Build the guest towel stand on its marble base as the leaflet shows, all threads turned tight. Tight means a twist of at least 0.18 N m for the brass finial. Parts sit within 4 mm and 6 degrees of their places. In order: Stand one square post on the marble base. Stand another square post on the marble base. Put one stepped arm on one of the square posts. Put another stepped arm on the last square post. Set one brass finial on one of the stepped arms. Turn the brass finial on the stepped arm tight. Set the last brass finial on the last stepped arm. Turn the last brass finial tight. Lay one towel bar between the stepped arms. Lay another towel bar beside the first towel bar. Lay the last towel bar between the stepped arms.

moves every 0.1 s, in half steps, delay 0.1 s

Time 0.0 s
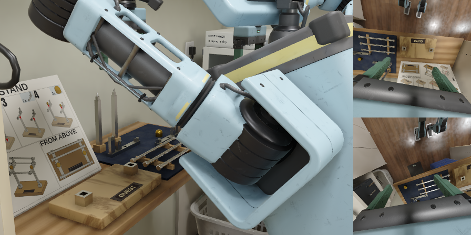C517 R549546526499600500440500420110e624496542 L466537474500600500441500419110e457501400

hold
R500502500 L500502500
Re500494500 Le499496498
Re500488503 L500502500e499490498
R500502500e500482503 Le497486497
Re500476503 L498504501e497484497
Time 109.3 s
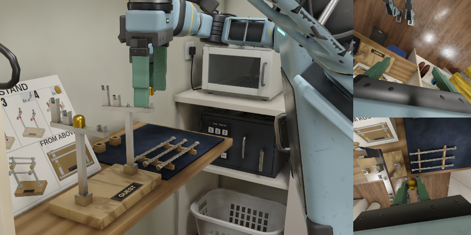C517 R478555502503600499534500594025e529519561 L488537397500600500483500401110e505483322

R446450428498432501500e444452432
R463482452498448501500e463482452
R482514478498468501500e485506481
R496524495498486501500
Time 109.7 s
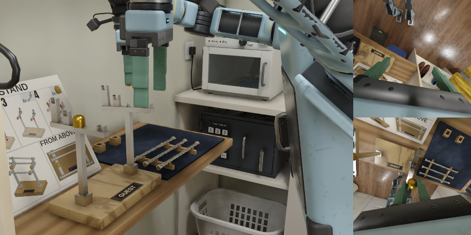C517 R468548489503600500490501600025e516511547 L488537397500600500483500401110e505483322

R500514500
R501504502
hold
hold
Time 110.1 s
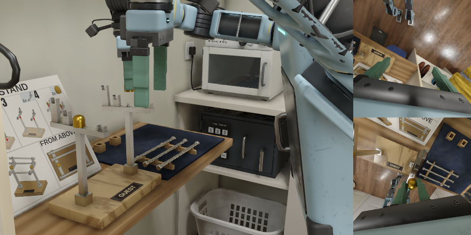C517 R468551489502600499487501599025e516513547 L488537397500600500483500401110e505483322

hold
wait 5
R497504500
R496508501
R496518501498498501500
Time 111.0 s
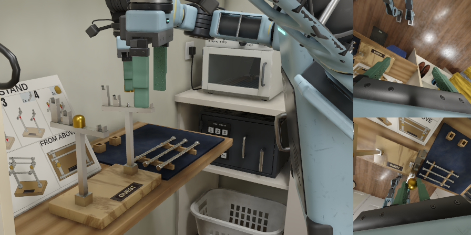C517 R468551489502600499487501599025e516513547 L488537397500600500483500401110e505483322

R497526500
R499530498
R500526500
R500520500
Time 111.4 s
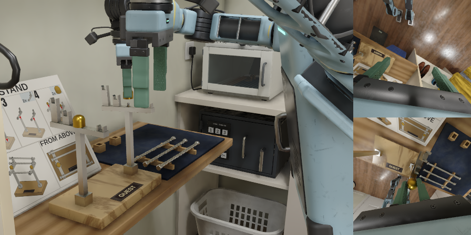C517 R467556489502600499486502599025e516516547 L488537397500600500483500401110e505483322

R500514500
R500508500
hold
hold
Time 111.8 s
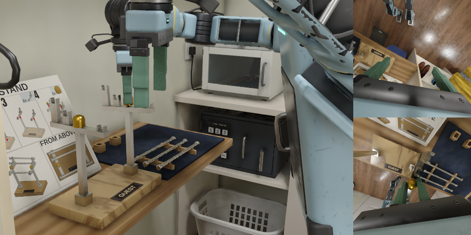C517 R467560489502600499486502599025e516518547 L488537397500600500483500401110e505483322

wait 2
R502504499
R502508499500508500500
R500508500502546499500
R500508500500586497500e501500502
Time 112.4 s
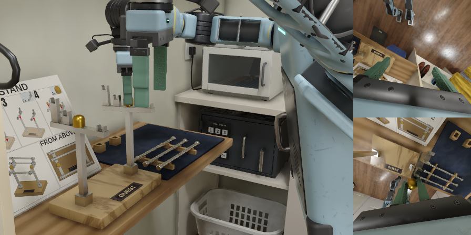C517 R467560489501600499489501599025e516518547 L488537397500600500483500401110e505483322

R500508500502606496500e501498502
R501508502503610497500e501500502
R501508502503610497500e501500502
R501508502503610497500e501500502
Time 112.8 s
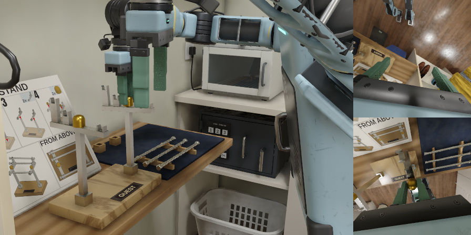C517 R467560489502600499557500582025e516518548 L488537397500600500483500401110e505483322

R501508502502610496500e501502502
R501508502502610496500e501502502
R501508502503610497500
R500508500503610497500
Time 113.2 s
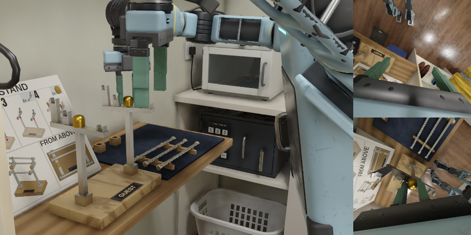C517 R467560489502600498599499515025e517517548 L488537397500600500483500401110e505483322

R500508500502610496500e500500500
R502508499502610496500e500496500
R503508500503610497500e500498500
R501508502502610496500e500502500
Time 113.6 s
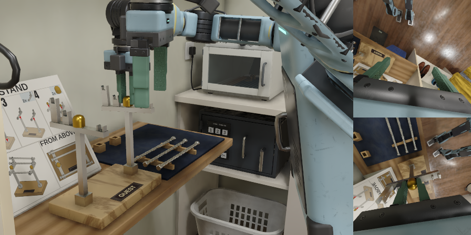C517 R467560489501600498578498438025e517517548 L488537397500600500483500401110e505483322

R500508500502612496500e500502500
R500508500502612496500e499500498
R502508499502610496500e498500501
R500508500502610496500e498500501
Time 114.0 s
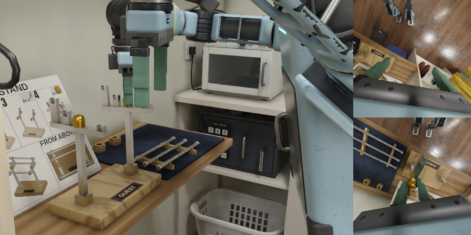C517 R467560489501600498508498400025e517516548 L488537397500600500483500401110e505483322

R500508500502608496500
R500508500503610497500
R500508500503612497500
R500508500503602497500e502496499
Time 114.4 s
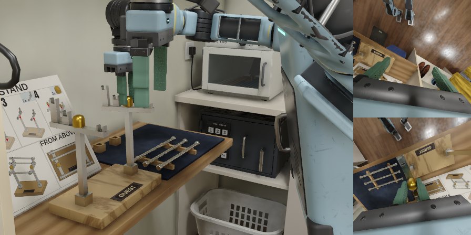C517 R467560489502600499432500426025e516516548 L488537397500600500483500401110e505483322

R500508500500564497500
R501508502500524497500
R501508502
hold
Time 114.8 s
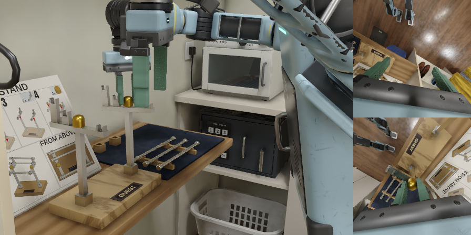C517 R467560488502600498406501466025e517515548 L488537397500600500483500401110e505483322

R500508500500500500510
R500508500500500500508
hold
hold
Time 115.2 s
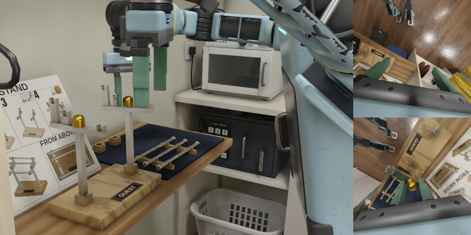C517 R467561488502600498406501467033e517515548 L488537397500600500483500401110e505483322

R500494500500498500500
R501464502500484500500
R500438503500464500500
R498452501498434501500
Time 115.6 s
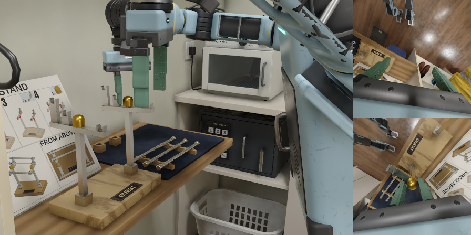C517 R468558489502600498407501462033e517514548 L488537397500600500483500401110e505483322

R499484498498410501500
R500500500498398501500e497502500
R498500501497394503500
R500502500497394503500
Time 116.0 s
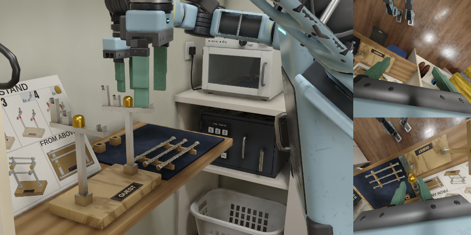C517 R467552489502600499446500416033e516512547 L488537397500600500483500401110e505483322

R500500500497394503500
R500502500498394501500e502502499
R500500500498396501500
R500500500497394503500
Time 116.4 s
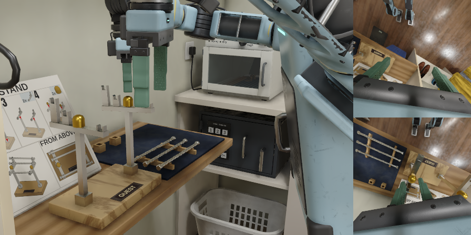C517 R467552489502600499522498403033e516513547 L488537397500600500483500401110e505483322

R500504500497394503500
R500500500497396503500e498500501
R500498500498396501500
R500500500498394501500
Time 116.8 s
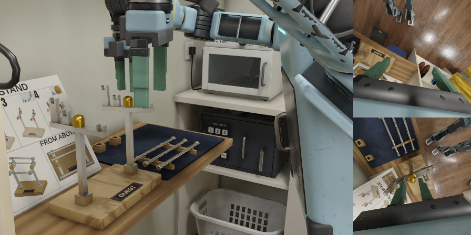C517 R467552489502600498585497448033e516514547 L488537397500600500483500401110e505483322

R500500500497394503500
R500502500497396503500
R500500500497396503500e500498500
R500500500497394503500
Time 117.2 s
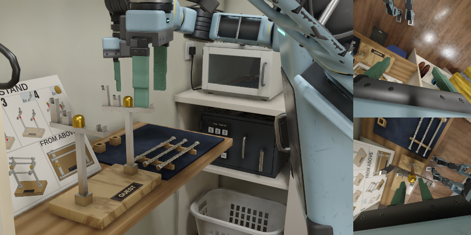C517 R467552489502600498597498524033e516516547 L488537397500600500483500401110e505483322

R500500500498394504500
R500502500498396504500
R500500500498396501500
R500500500498394501500e502498499
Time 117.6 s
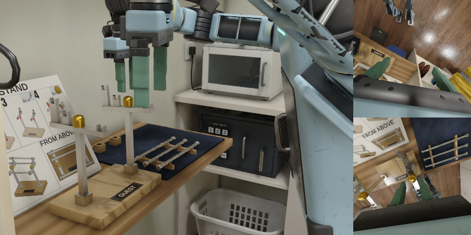C517 R467552489502600498551501586033e516516547 L488537397500600500483500401110e505483322

R500506500497398503500
R500530500497422503500
R503554500498450501500
R503538500500476500500
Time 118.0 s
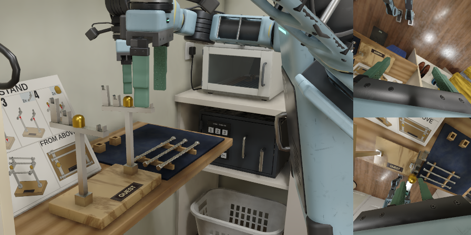C517 R467555489502600498482502598033e516518547 L488537397500600500483500401110e505483322

R500514500
hold
R500500500500500500467
hold
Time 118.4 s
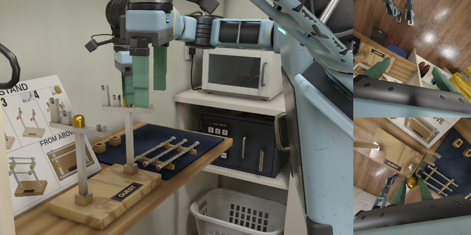C517 R468560489502600499472502596033e516521547 L488537397500600500483500401110e505483322

R500500500
hold
hold
hold
R500500500502544499500
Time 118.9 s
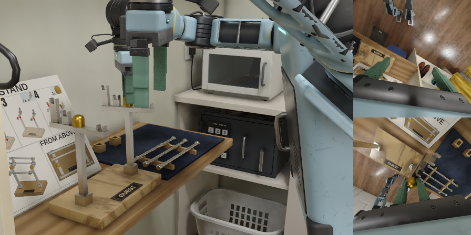C517 R468560489502600499471502596025e516521547 L488537397500600500483500401110e505483322

R500500500502588499500e498496501
R500500500503602497500
R500500500503602497500
R498500501503602497500
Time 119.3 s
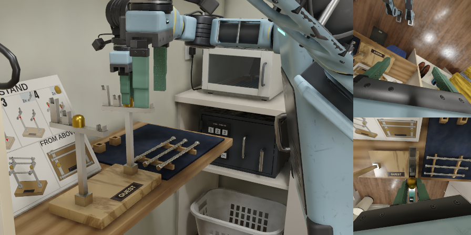C517 R468560489502600499532501595025e516520547 L488537397500600500483500401110e505483322

R498500501503602497500e501496502
R500500500503602497500
R500500500503604497500
R501500502503604497500
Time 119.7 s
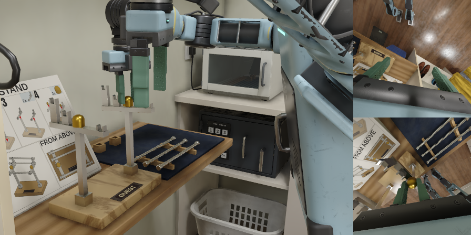C517 R467560489502600498589499546025e516520547 L488537397500600500483500401110e505483322

R501500502503604497500e500494500
R501500502503604497500
R500500500502602496500
R502500499502602496500
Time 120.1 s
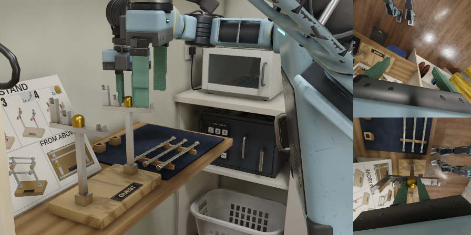C517 R467560489501600499595498470025e516520548 L488537397500600500483500401110e505483322

R502500499502602496500e500496500
R502500499503602497500
R500500500502604499500
R500500500502604499500
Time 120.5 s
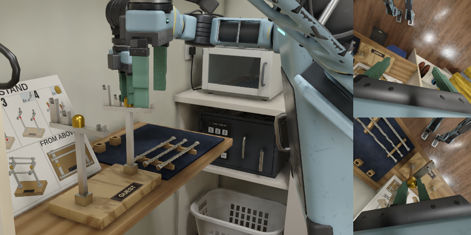C517 R468560489502600499547498412025e516520547 L488537397500600500483500401110e505483322

R500500500500602497500e500496500
R500500500500602497500
R500500500503604497500
R500500500503602497500
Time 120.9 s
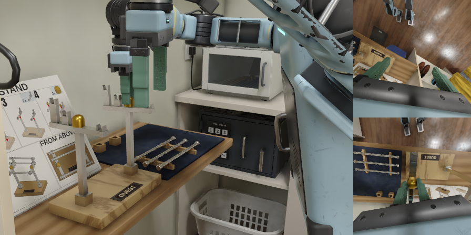C517 R468560489502600499472499404025e516519548 L488537397500600500483500401110e505483322

R500500500502602499500e500496500
R500500500502604499500
R500500500503596497500
R500500500502560499500
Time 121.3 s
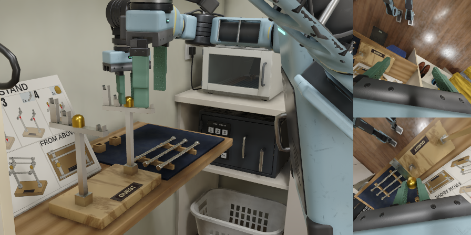C517 R468560489502600499413501451025e516519548 L488537397500600500483500401110e505483322

hold
hold
hold
R500500500500500500510
R500500500500500500508
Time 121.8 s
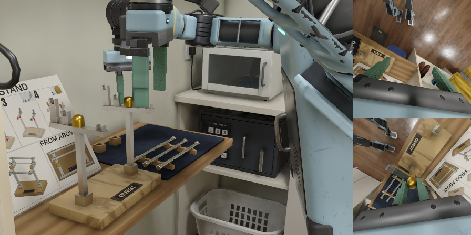C517 R468560489501600499406501467025e516520548 L488537397500600500483500401110e505483322

hold
hold
R500484500500492500500
R498456501500476500500
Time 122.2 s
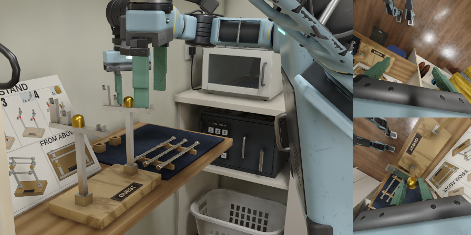C517 R468560489501600498406501467033e516520548 L488537397500600500483500401110e505483322

R497450500500450500500
R499474498498420501500e497484497
R500496500498402501500e500496500
R501500502497396503500
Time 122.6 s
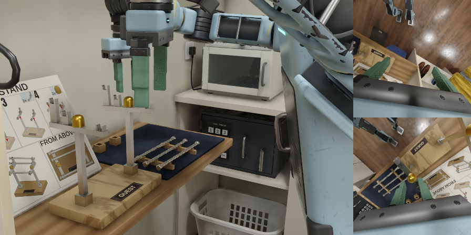C517 R467552489502600499424500435033e516516547 L488537397500600500483500401110e505483322

R500500500497394503500
R500502500498394501500
R500500500498394501500e499498498
R500500500498394501500
